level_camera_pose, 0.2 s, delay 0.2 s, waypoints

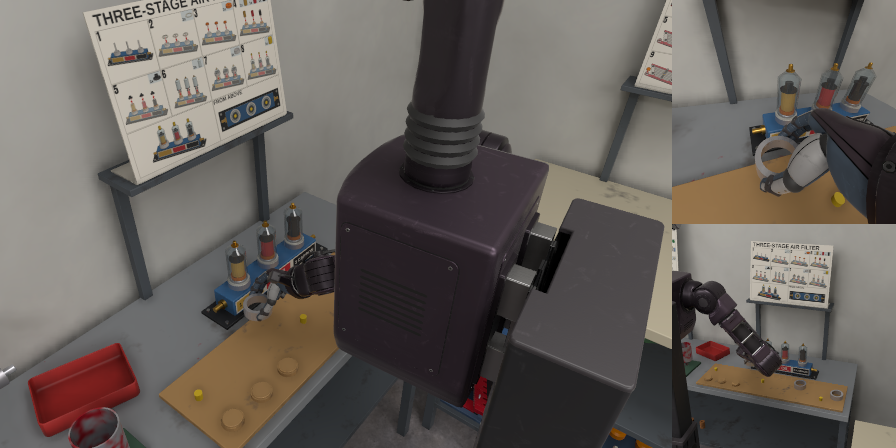R -146 759 786, -57 81 -16, -27 0 96, 52, tips 13 4 105, 20 69 105, 6 69 105, -8 34 50, -18 34 45. Base. Camera 852, 1 58 82, 100 -2 0
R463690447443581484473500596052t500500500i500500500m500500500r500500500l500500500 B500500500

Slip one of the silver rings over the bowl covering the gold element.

R458671457442581489481500598038t501522499i499488499m500488498r500501498l500501498 B501501500
